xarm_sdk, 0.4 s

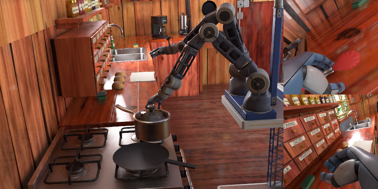R 736 -295 1195, 92 15 -35, 17 -99 0, 13, tips 13 27 104, 18 52 105, 3 51 105, -10 52 102. L 752 11 929, 2 -30 -95, -100 -5 -1, 35, tips 12 -16 104, 20 -64 105, 3 -63 105, -10 -62 102. Camera 798 1755 1588, 1 -95 -31, -100 1 -6
right.set_servo_cartesian([736.2, -294.5, 1194.8, 179.4, -69.3, 10.1])
right.set_gripper_position(133)
right.move_thumb(12.5, 26.6, 104.3)
right.move_index(18.0, 52.1, 105.3)
right.move_middle(3.2, 51.5, 105.4)
right.move_ring(-10.3, 52.0, 102.1)
left.set_servo_cartesian([751.9, 11.4, 929.3, -179.5, -17.7, -87.6])
left.set_gripper_position(371)
left.move_thumb(12.2, -15.5, 104.1)
left.move_index(20.1, -63.9, 105.0)
left.move_middle(3.3, -62.8, 104.9)
left.move_ring(-10.3, -62.0, 102.2)

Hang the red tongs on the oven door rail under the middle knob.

right.set_servo_cartesian([736.2, -294.6, 1194.9, 179.3, -69.3, 10.3])
right.move_thumb(12.7, 26.6, 104.3)
right.move_middle(3.1, 51.4, 105.4)
right.move_ring(-10.2, 52.1, 102.2)
left.set_servo_cartesian([750.6, 11.6, 929.2, -179.6, -17.7, -87.6])
left.set_gripper_position(444)
left.move_thumb(12.3, -12.7, 104.7)
left.move_index(18.4, -66.1, 105.5)
left.move_middle(3.3, -66.5, 105.3)
left.move_ring(-10.3, -66.6, 102.3)
